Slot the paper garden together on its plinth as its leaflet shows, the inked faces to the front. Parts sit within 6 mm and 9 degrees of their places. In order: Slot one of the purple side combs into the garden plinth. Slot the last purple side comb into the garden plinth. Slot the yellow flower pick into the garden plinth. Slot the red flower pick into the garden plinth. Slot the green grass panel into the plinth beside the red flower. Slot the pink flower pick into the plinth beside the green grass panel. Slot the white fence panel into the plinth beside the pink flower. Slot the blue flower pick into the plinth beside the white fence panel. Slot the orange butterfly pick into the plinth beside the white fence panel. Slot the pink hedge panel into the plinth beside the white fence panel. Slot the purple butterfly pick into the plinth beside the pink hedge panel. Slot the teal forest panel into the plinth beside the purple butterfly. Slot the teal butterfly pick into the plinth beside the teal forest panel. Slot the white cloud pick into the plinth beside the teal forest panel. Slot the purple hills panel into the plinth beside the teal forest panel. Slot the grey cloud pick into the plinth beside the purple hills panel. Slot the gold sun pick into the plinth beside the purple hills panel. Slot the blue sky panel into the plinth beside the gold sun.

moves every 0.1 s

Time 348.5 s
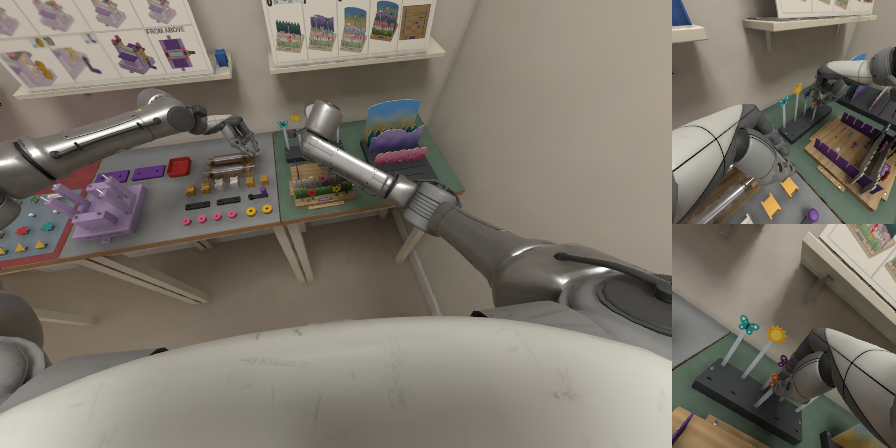C560 R483629418494596529482470594000t517542635i518558636m507547580r489543571e557608324 L438622391549585480476491403003t516463634i517435636m507453580r489457571e366563298

Rt504536481i507465479m500500496r500500497
Rt506542475i509460473r500500497
R501495499t505541475m500500497r500500497
R501491499t505540476m500500497r500500497
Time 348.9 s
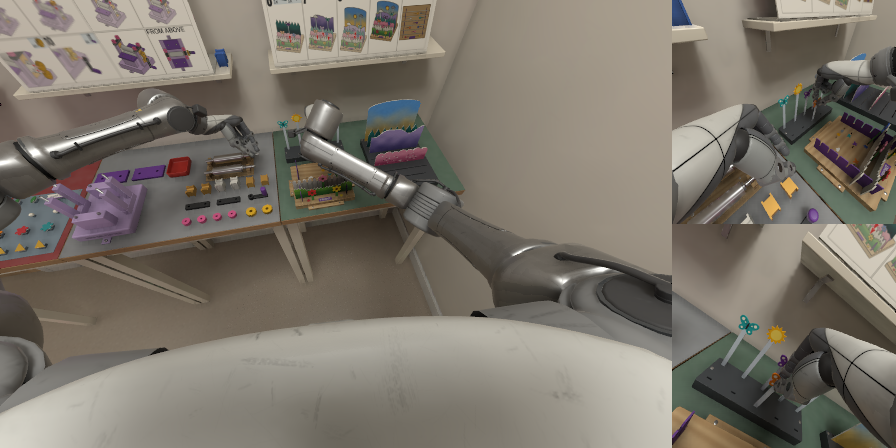C560 R482629418494596529482471594000t518545633i518557635m507547576r490543567e557608324 L438622391549585480476491403003t516463634i517435636m507453580r489457571e366563298

R501487499t505539477m500500497r500500497
R501483498t505539477m500500497r500500497
R501475496t505539477m500500497r500501497e501489509
R500471492t505539477m500500497r500501497
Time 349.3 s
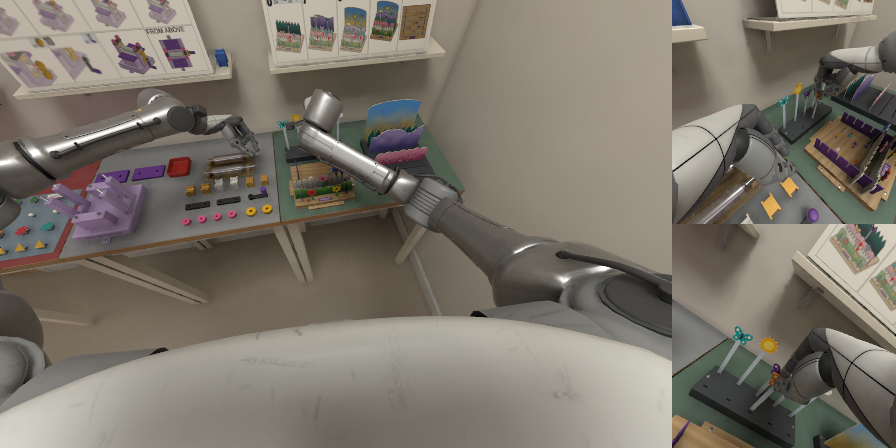C560 R482621418494596529482470594000t518545633i518557635m507547572r490544563e557606326 L438622391550584480476491403003t516463634i517435636m507453580r489457571e366563298

R499479481499500500500t505539477m500500497
R497491467498500499500t505539477m500501498r500501498
R495500456497501499500t505539477m500501498
R494504451497501499500t505539477m500501499r499502499
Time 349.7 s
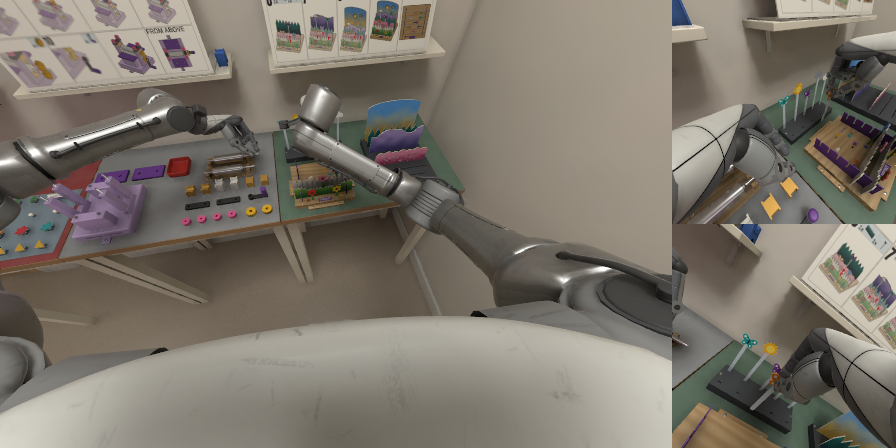C560 R481616405495596527482472594000t518545633i518556635m507548569r489545561e558608324 L438622391550584480476491403003t516463634i517435636m507453580r489457571e366563298

R495505450497501499500t505539477m500501499e498516486
R496505454496501499500t505539476i509459472e497513488
R496505464t505539476e496509491
R497503476498501499500t505539477e499502498
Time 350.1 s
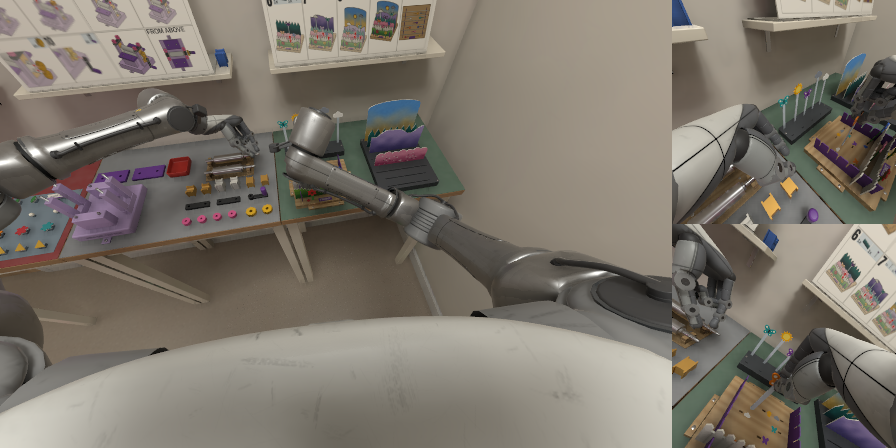C560 R478618387496597524483476596000t518546633i518557635m507549568r489547560e558615319 L438622391550584480476491403003t516463634i517435636m507453580r489457571e366563298

R499502488t504538477e501498502
R501500496t504539477
Rt504539477
Rt504539477
R501499498t504539477
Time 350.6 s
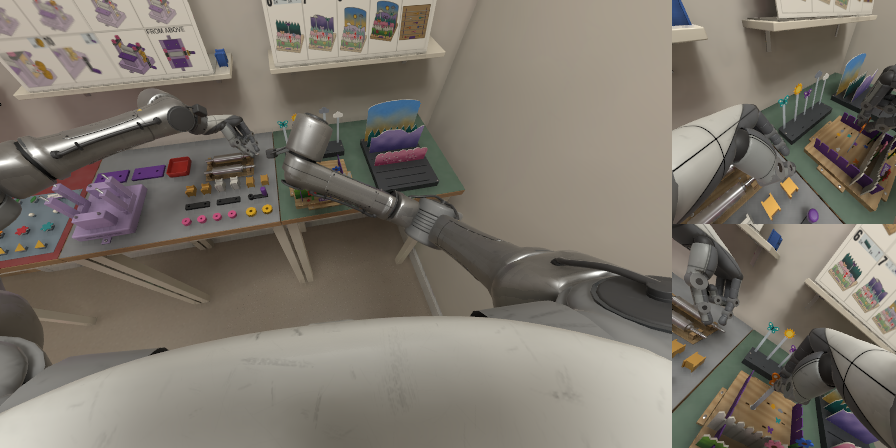C560 R478619384497597523484477596000t518546633i518557635m507549568r489547560e558615319 L438622391549585480476491403003t516463634i517435636m507453580r489457571e366563298

Rt504538477
R501499499t504538477
Rt504538477
R502502494t504538477
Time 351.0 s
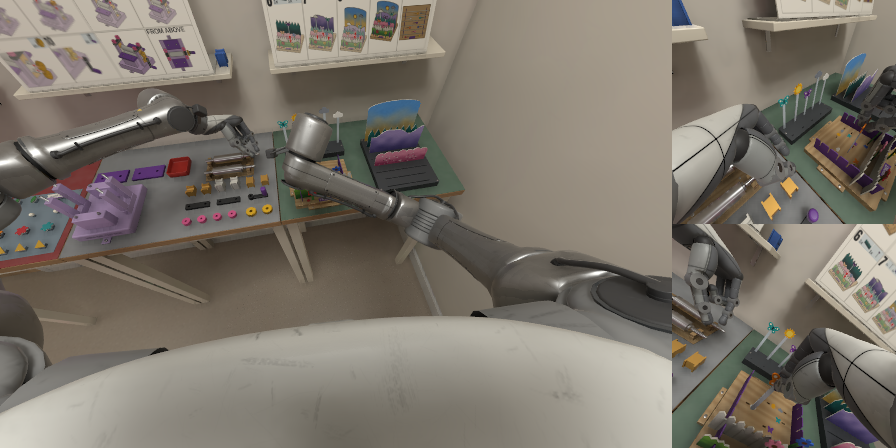C560 R478619383497597523484477596000t518546633i518557635m507549568r489547560e558615319 L438622391549585480476491403003t516463634i517435636m507453580r489457571e366563298

R504506483501500501500t504538477
R505510480502500501500t504538477
R504513485t504538477
R502512491t504538478
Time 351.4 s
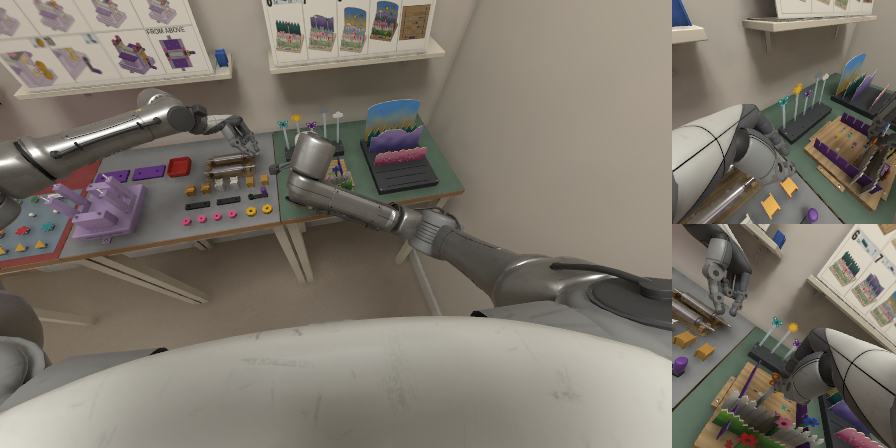C560 R479624377496597525484475596000t518546633i518557635m507549568r489547560e560619314 L437622391549585480476491403003t516463634i517435636m507453580r489457571e366563298

R501507496500500500500t504538478
R501501499t504538478
Rt504538477
Rt504538477
Rt504538477
Rt504538478
Rt504538478
Rt504538477
Rt504538477
R501500499t504538477
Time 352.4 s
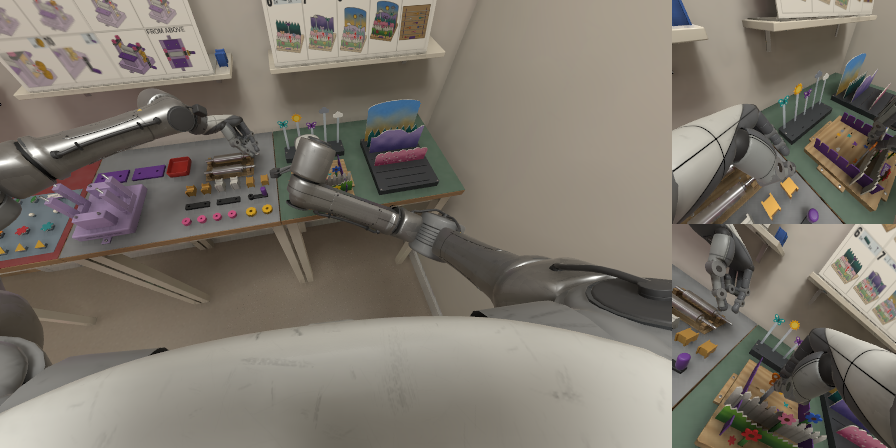C560 R479625376496597525484475596000t518546633i518557635m507549568r489547560e561620313 L438622391549585480476491403003t516463634i517435636m507453580r489457571e366563298

R501502499t504538477
R501503500t504538477
R501504500t504538477
R501504499t504538477i509458471
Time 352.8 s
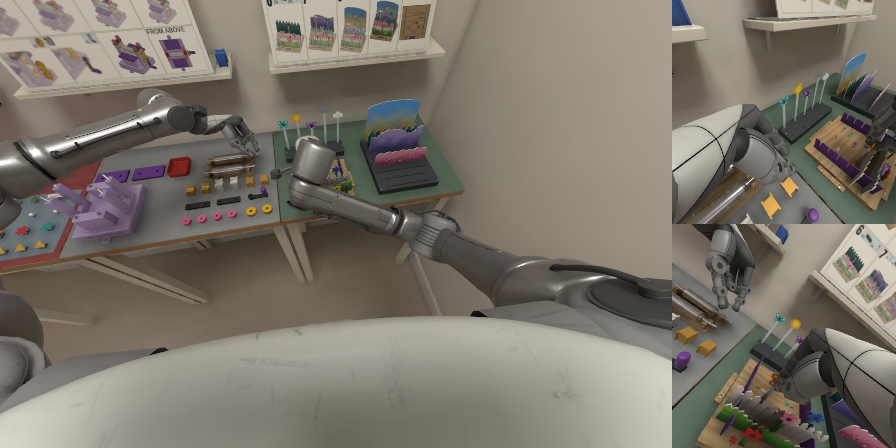C560 R479626377496597525484475596000t518546633i518557635m507549568r489547560e561621312 L438622391549585480476491403003t516463634i517435636m507453580r489457571e366563298

Rt504538478
Rt504538478
Rt504538478
Rt504538478
R501501499t504538478
R501504499t503538478
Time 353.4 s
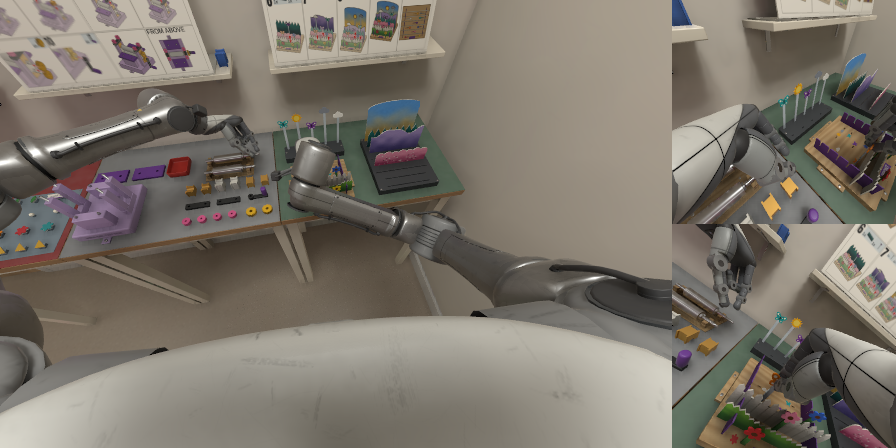C560 R479627377496597525484475595000t518546633i518557635m507549568r489547560e561621312 L438622391549585480476491403003t516463634i517435636m507453580r489457571e366563298

R501505499t503538478
Rt503538478
Rt503538478
Rt503538478
Rt503538478
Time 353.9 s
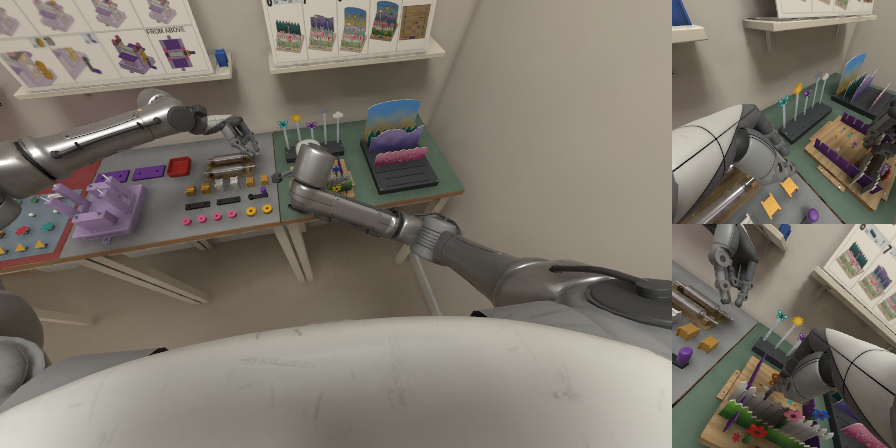C560 R479629377496597525484475596000t518546633i518557635m507549568r489547560e561622311 L438622391549585480476491403003t516463634i517435636m507453580r489457571e366563298

Rt502522490i505474487
Rt500502499i500497499
Rt500500499i500501500
Rt500500499i500501500
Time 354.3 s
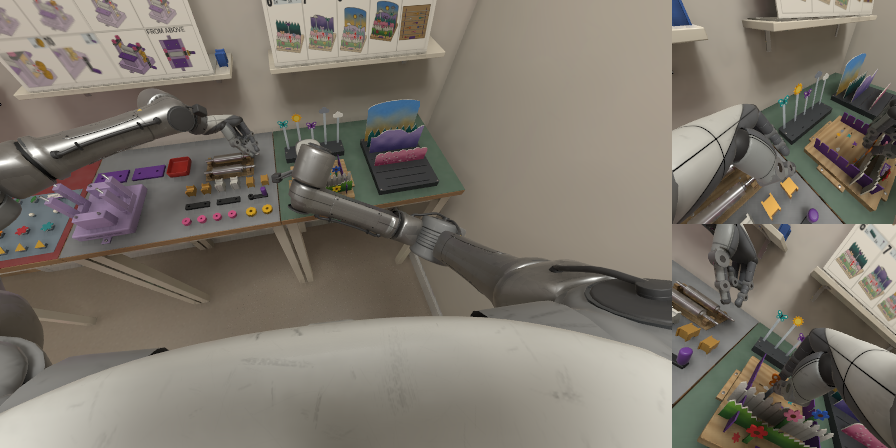C560 R479629377496597525484475596000t517543633i518558635m507549568r489547560e561622311 L438622391549585480476491403003t516463634i517435636m507453580r489457571e366563298

Rt500501500i500501500
Rt500501500
Rt500497500i500504500
Rt499494500i499506499m500499505r500498505
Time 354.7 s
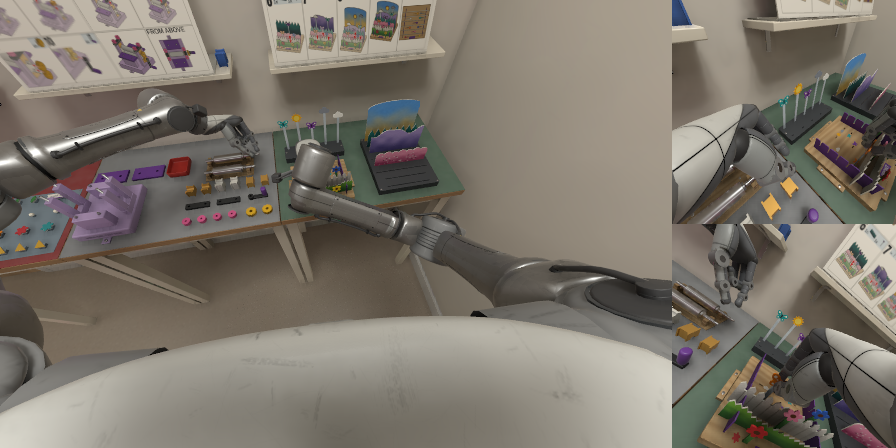C560 R479629377496597525484475596000t517541633i518561635m507549568r489547560e561622311 L438622391549585480476491403003t516463634i517435636m507453580r489457571e366563298

Rt499493500i499506499m500499504r500499506
Rt499496500i499503500m500499508r500499506
R501495499t500499501m500500505r501499505 L506499499500499500500
R502487499m499501504r501498504e500494507 L516500500501498500500
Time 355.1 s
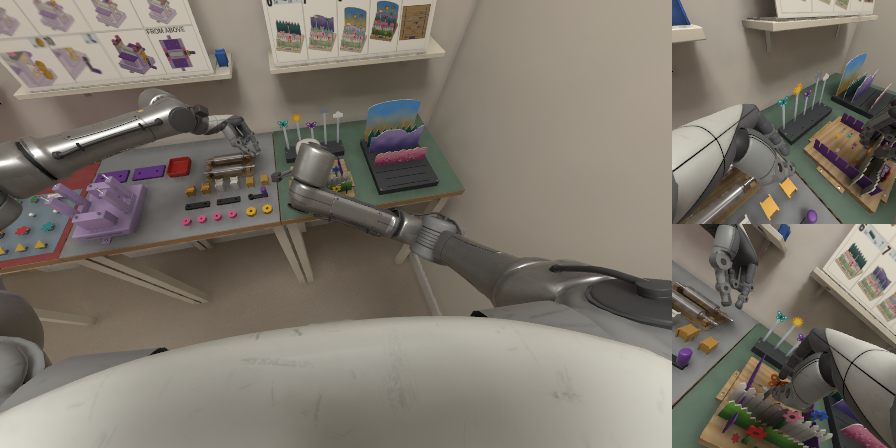C560 R479628377496597525484475595004t516536634i517565635m507547576r489544569e561621312 L439622391550584480477491403003t516463634i517435636m507453580r489457571e367563298

R507478499500498501500m499500502r500499503e505492510 L528501501502496499500
R518472500499495502500m500500502e516491510 L540502502503493499500
R530470503498492502500m500500502r500500501 L549503503503492498500
R539470508497489503500m500500502 L553502503503492498500
